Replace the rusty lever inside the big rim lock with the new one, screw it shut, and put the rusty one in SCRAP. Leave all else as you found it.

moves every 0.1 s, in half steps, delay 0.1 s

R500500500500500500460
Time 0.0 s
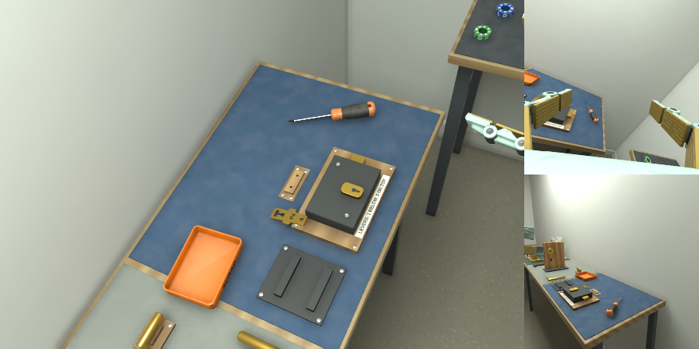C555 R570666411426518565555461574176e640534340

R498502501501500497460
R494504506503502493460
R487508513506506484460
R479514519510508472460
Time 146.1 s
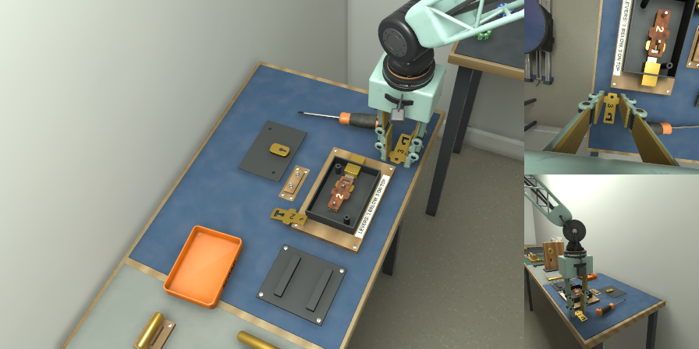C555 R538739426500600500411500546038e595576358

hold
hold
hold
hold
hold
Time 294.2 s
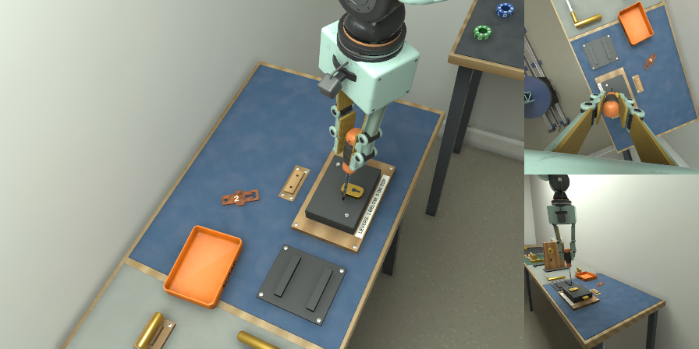C555 R512687395484599498448493585032e601545327

R533524569494518538500
R533524569494518538500
R530526564494518535500
R530528560496518534500
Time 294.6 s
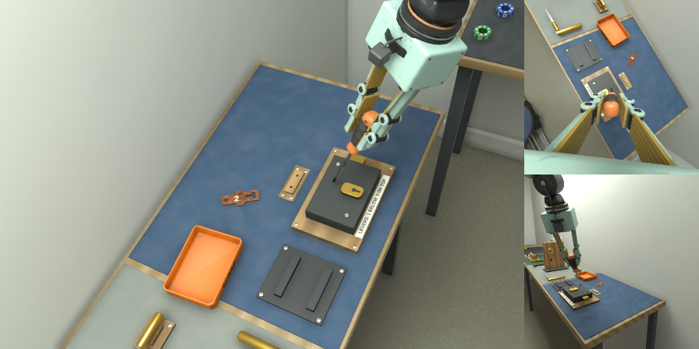C555 R518692408459591497463486592032e613544337

R526532555496516534500
R525534553495516532500
R521534551496516531500
R519534547495516529500
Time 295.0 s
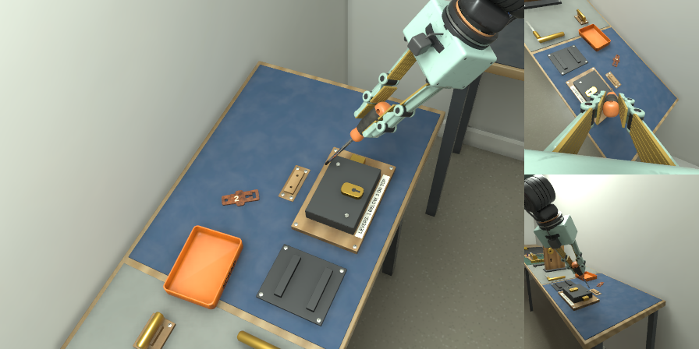C555 R523699419440580500477482596032e620548348

R519536547496516531500
R516544549496518534500
R512548552495518537500
R512550552494520538500
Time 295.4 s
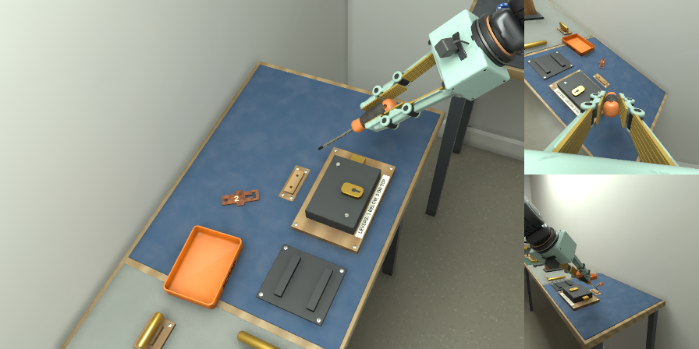C555 R527707428424564506493482598032e624558361

R510552551494518538500
R506554549495520539500
R503556548495520539500
R499556546495520539500
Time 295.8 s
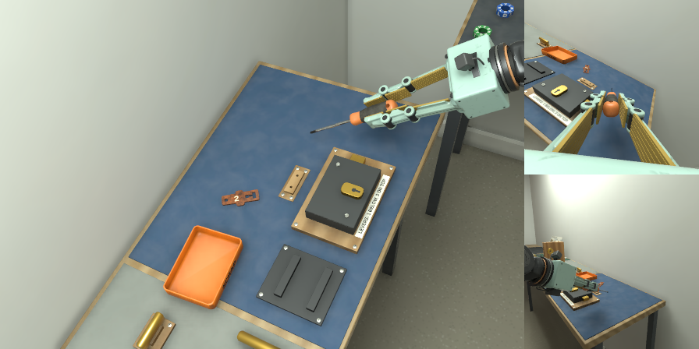C555 R528718438411543515510487599032e625576377

R495556544496520538500
R490558543496520538500
R489558541495520537500
R487556535495518532500
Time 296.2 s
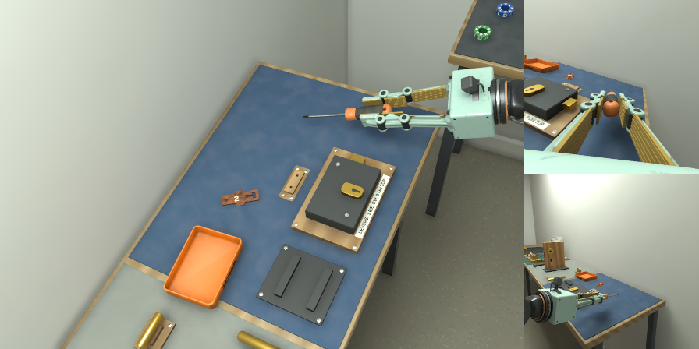C555 R527729448406521525525495597032e622600390

R488550525498514526500
R493542512499510517500
R498534504
R500524500
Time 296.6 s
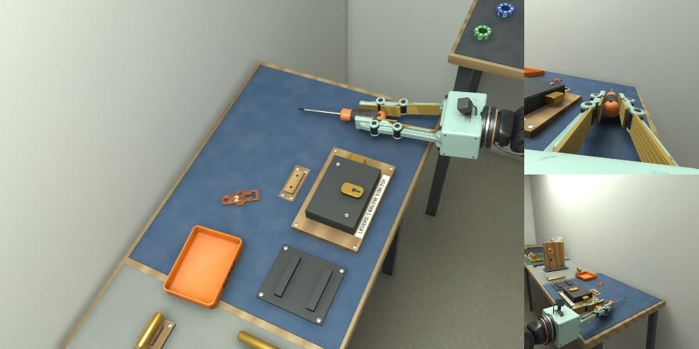C555 R525738451406509532532500595032e618617395

R498516501
hold
hold
hold
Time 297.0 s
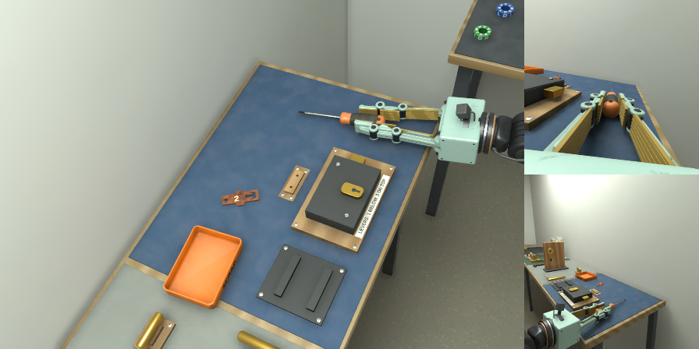C555 R525740451406509532532500595032e618619395

R500500500500500500520
hold
hold
hold
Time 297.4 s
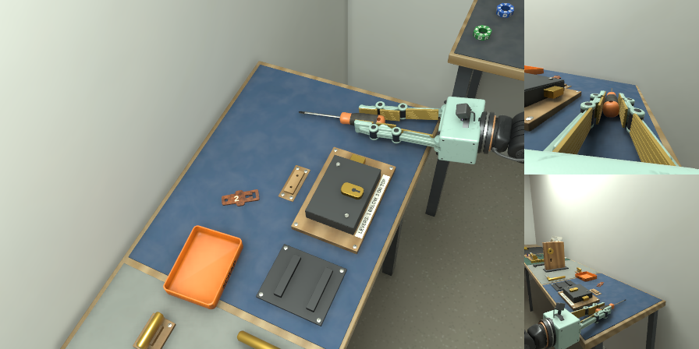C555 R525740451406509532532500595042e618618395

hold
hold
R500496500
R500490500
R500480500
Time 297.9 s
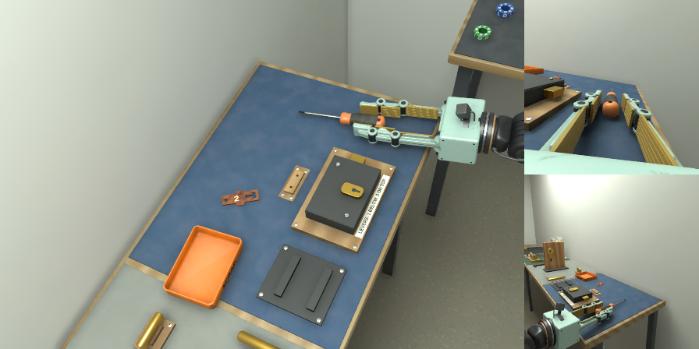C555 R525740451406509532532500595052e618618395

R499468498
R494456494499498498496
R483450489499496496500
R466458477500492493500
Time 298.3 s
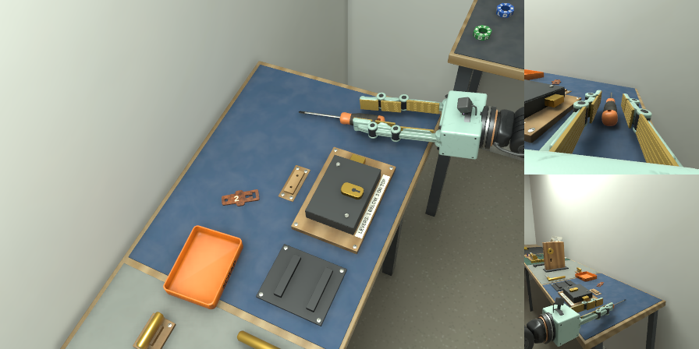C555 R524732451406510531532500595049e618610392

R446472466500490488500
R426488453498486487500
R412498443498484482500
R404508438498482479500
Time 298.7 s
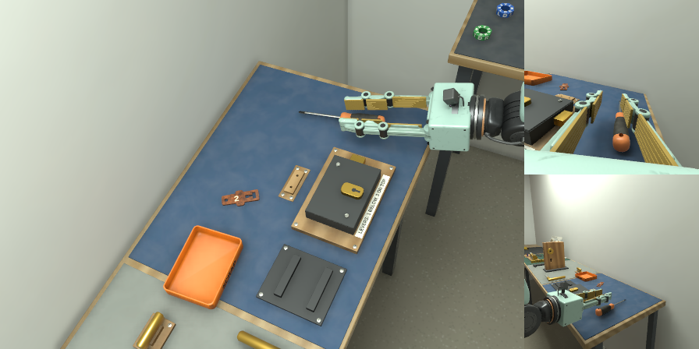C555 R512727443404517524524498597048e611602385

R403508437498482479500
R403508437498482479500
R405508436497482478500
R403506437497482478500
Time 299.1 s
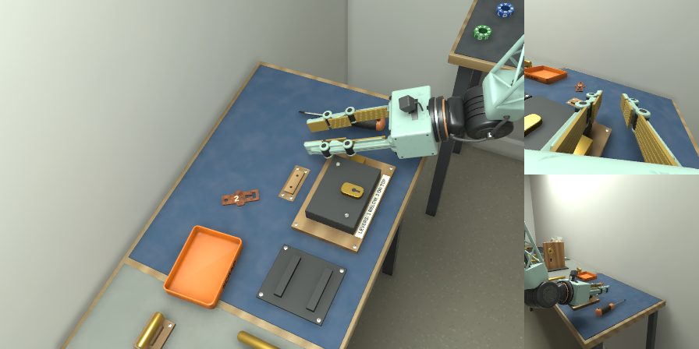C555 R492729430405530511511497599048e599597376

R403506437498482479500
R403508437498482479500
R406508437498482479500
R414506442500484481500
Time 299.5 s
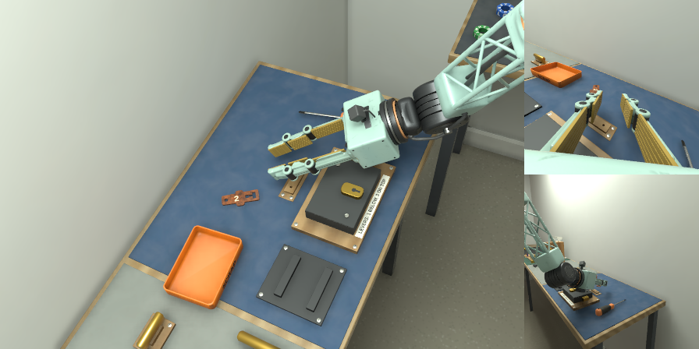C555 R471731418410544498497498600048e588597367

R427506450499486484500
R445504464500490488500
R464504478500494493500
R481500489499496496500
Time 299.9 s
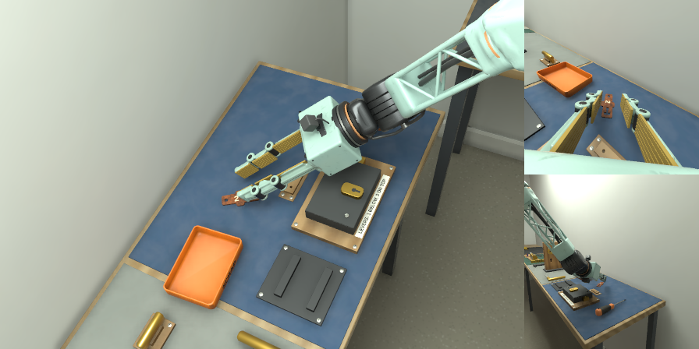C555 R457732409416553489487500599048e580598361

hold
R499500498
hold
hold
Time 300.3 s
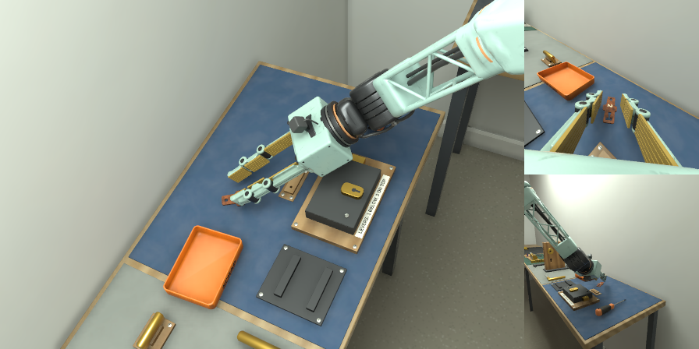C555 R456732408417554488486500599048e580598361

hold
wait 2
R498508501500502500500
R497516499
R496528498
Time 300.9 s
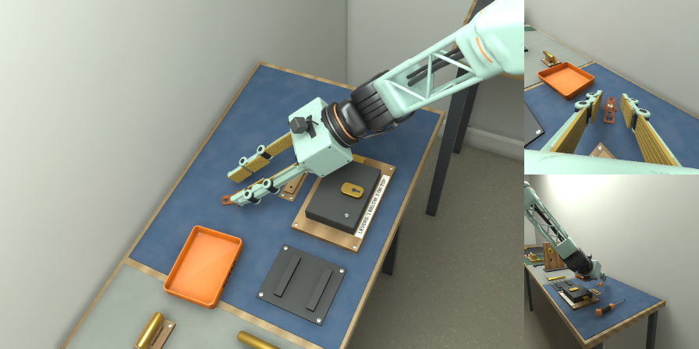C555 R455733408417554489487500599048e579599361

R497530499501502502500
R498524501
R498512501
R500504500
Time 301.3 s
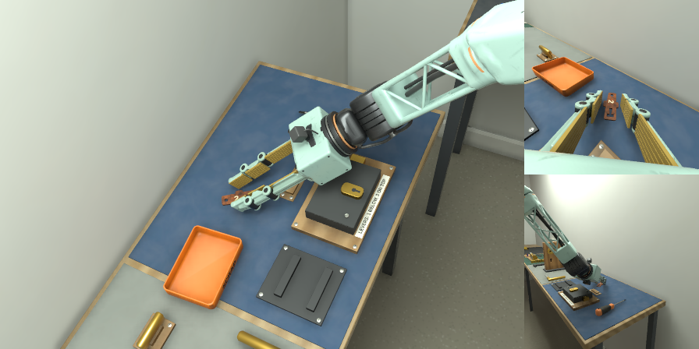C555 R455739407416554490488500599048e578603362

hold
R500502500499500498490
R500502500499500498460
R500502500502500499490
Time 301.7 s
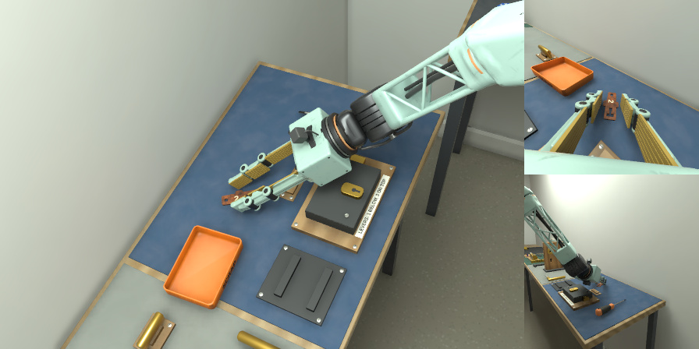C555 R455739407416554489488500599048e578603362

R500504500500500500460
R500502500500500500461
R500502500
hold
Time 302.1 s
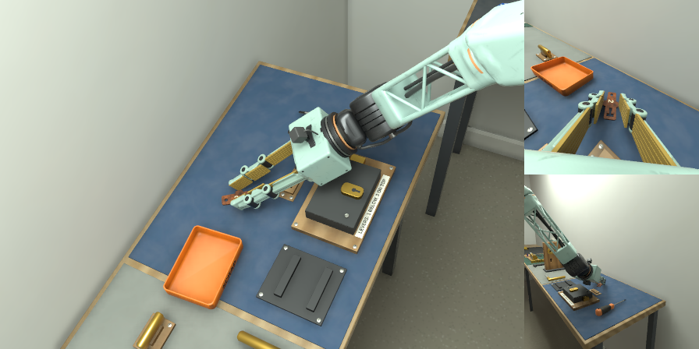C555 R455739408416554490488500599038e578602362

hold
R500498500
R500490500
R499476498
R498464494499498498500
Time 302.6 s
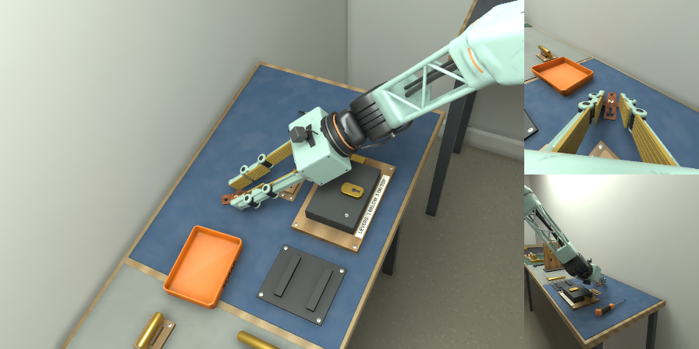C555 R455737407416554490488500599038e578601361

R491462479498492497500
R482466459497486495500
R469476432497478495500
R461482408494472494500
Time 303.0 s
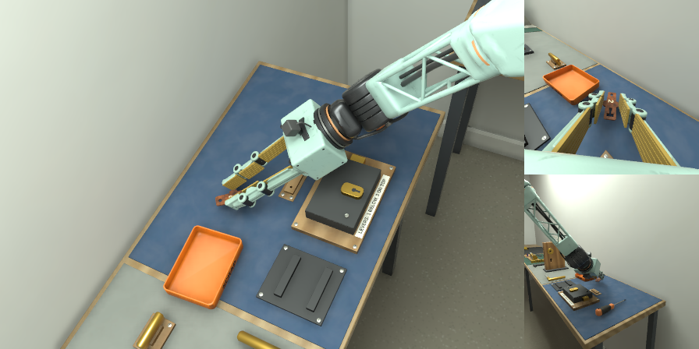C555 R451730399419556482479502598038e577597357

R455488395493466493500
R454490394492464491500
R458492400493466493500
R462494410493470493500
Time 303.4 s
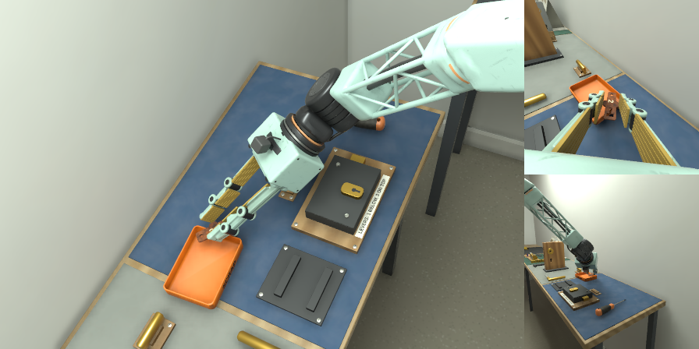C555 R442728378430560462457508590038e569601352

R472494432493478497500
R482494459494486499500
R492498481
hold
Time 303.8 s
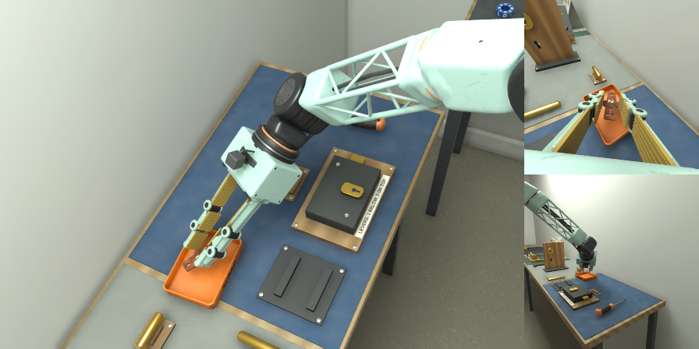C555 R438727368436561452448512585038e565605349

hold
hold
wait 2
R500504500
R500512500
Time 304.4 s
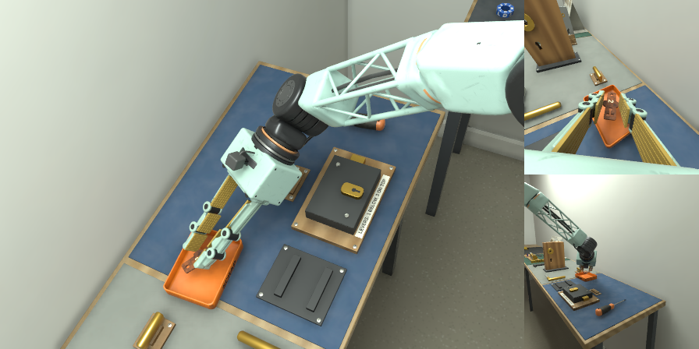C555 R438727368436560452448512585038e565605349

R500524500
R500532500
R498536501
R500532500
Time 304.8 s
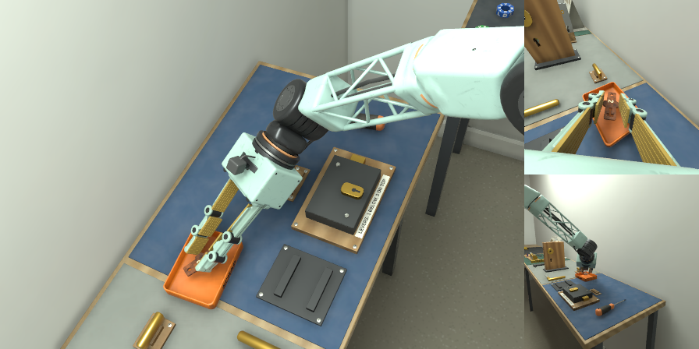C555 R438732368436560452448512584038e564610350

R500524500
R500512500
R500504500
hold
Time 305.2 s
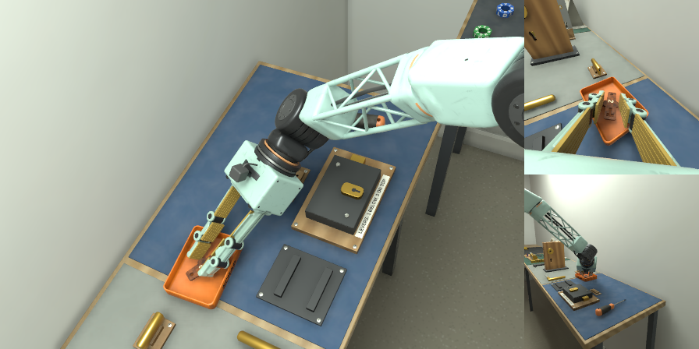C555 R437736368436560452448512585038e563612351

hold
R500500500500498500500
hold
hold
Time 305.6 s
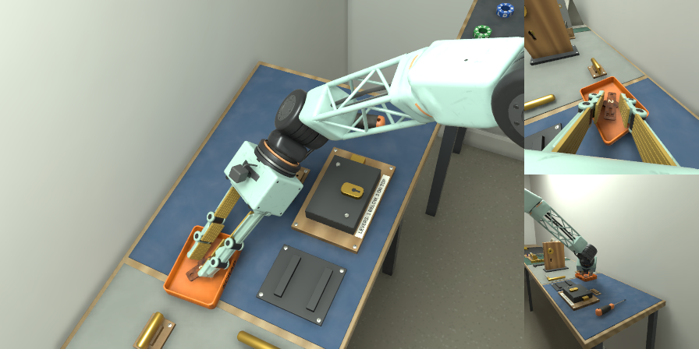C555 R437736368436560452447512584038e563612351

R500500500500500500510
R500500500500500500509
hold
hold
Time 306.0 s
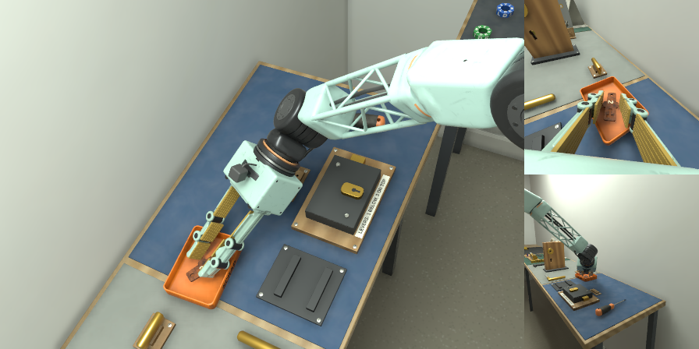C555 R437736368436560451447512584048e563612351

hold
R500494500
R500484500
R503466498
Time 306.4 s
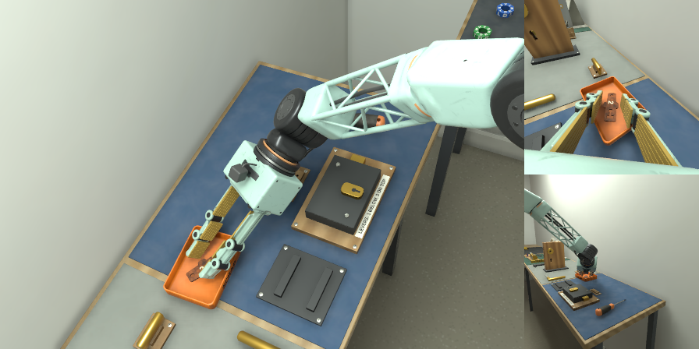C555 R437736368436560451447512584047e563611351

R509452496500500500540
R522436490500500500540
R537428483500500500540
R555422474500500500533
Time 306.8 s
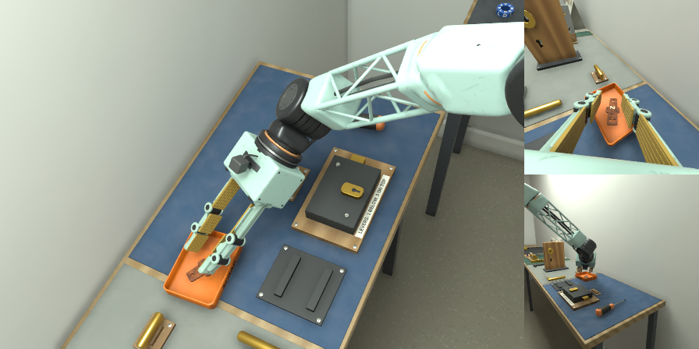C555 R440725367435559452448512584065e567599348

R566422469
R566428469
R557440474
R540458481
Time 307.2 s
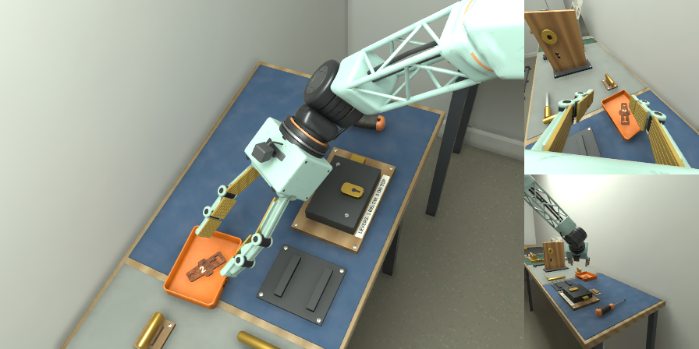C555 R453710361434559454449510585091e577579343

R526474488
R511490495
hold
R500500500
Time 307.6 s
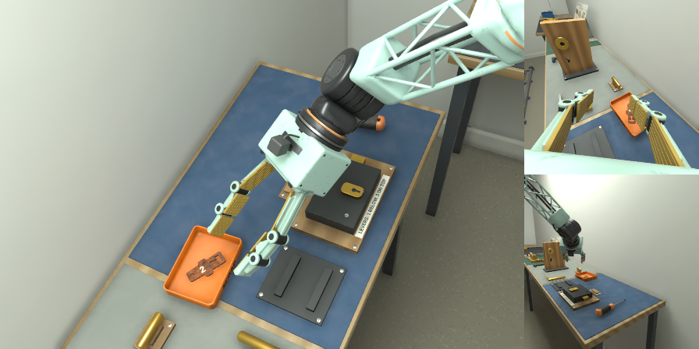C555 R458705359435560453448511585091e579575342

R500500500499498498500
hold
hold
hold
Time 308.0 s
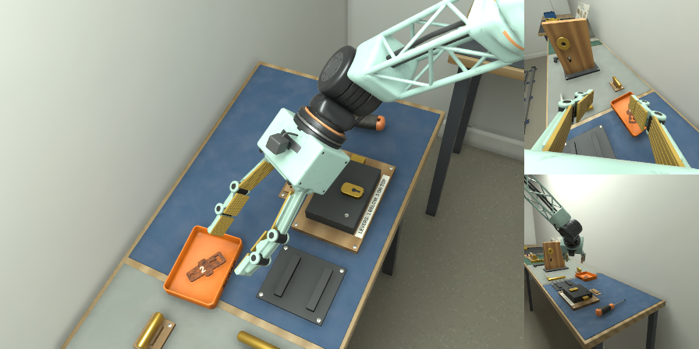C555 R458705359436560452447512584091e579576342

hold
R500500500
hold
hold
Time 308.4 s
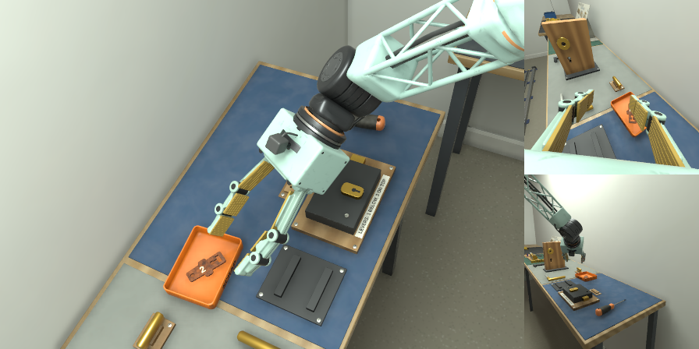C555 R458705359436560452447512584091e579576342

hold
hold
hold
hold
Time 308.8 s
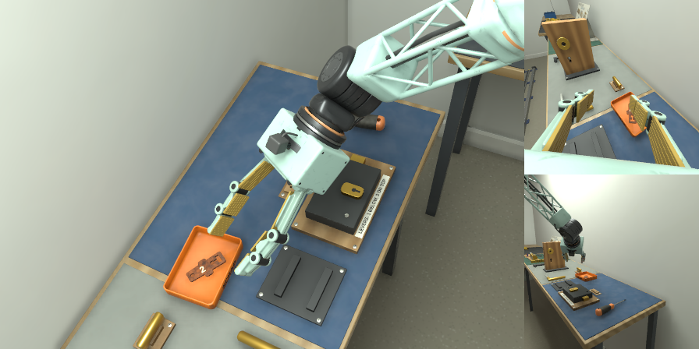C555 R458705359436560452447512584091e579576342

done
